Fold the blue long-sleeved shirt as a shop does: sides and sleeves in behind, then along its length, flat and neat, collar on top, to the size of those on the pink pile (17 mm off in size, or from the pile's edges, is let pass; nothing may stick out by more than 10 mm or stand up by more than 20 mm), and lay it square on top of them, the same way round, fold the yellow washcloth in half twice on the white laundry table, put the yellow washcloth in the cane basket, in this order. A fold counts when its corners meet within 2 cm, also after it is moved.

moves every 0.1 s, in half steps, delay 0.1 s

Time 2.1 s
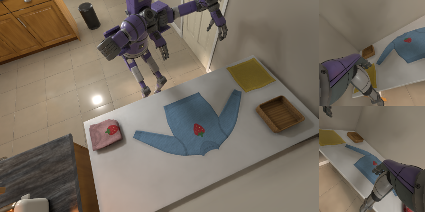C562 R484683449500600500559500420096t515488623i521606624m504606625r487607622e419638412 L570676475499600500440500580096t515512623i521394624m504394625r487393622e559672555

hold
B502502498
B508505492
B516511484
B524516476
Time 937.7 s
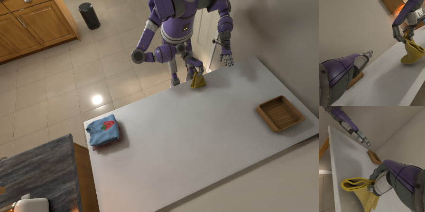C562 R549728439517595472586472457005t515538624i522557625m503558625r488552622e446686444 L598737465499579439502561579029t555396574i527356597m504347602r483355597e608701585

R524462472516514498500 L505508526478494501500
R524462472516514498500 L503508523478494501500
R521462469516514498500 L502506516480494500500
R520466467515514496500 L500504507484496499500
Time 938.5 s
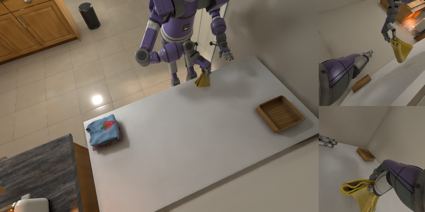C562 R557714426520596482574474439005t514538624i522557625m503558625r488552622e454680436 L599738469502567426498574567029t555396574i527356597m504347602r483355597e592703591

R496480458485510484500r500499500
R493480458485508487500
R490482454485508487500m501490496
R485482451486510485500
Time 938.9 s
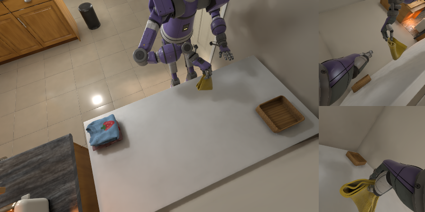C562 R556710416529591470566459437005t514538624i522557625m504559626r488552622e450681439 L599738469502567426498574567029t555396574i527356597m504347602r483355597e593703591

R482484451486510485500
R481486449486508485500
R481488452486508488500
R478488451486508488500i498483493
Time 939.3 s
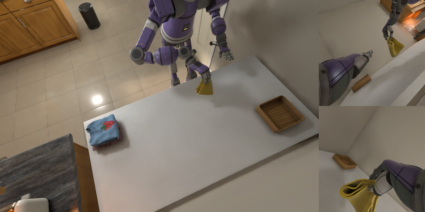C562 R552706404535584459557446438005t514538623i522558625m504559626r488552622e445681442 L599738469502567426498574567029t555396574i527356597m504347602r483355597e593703591

R478488451488508487500e481496512
R478492451489508488500
R479492453490506490500
R480496457491506492500
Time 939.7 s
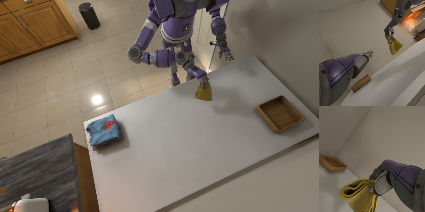C562 R547704392540576450548436441005t514539623i522558626m504560627r488552622e441681444 L599738469502567426498574567029t555396574i527356597m504347602r483355597e593703591

R486496475494504495500
hold
R500500500499500498500
hold
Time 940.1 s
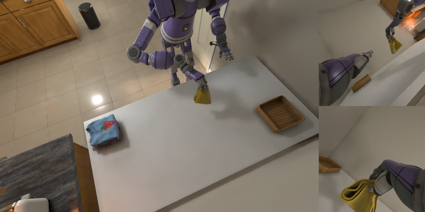C562 R546704390541575447546433441005t513539623i522558626m504560627r488552622e440681445 L599738469502567426498574567029t555396574i527356597m504347602r483355597e593703591

hold
hold
hold
hold
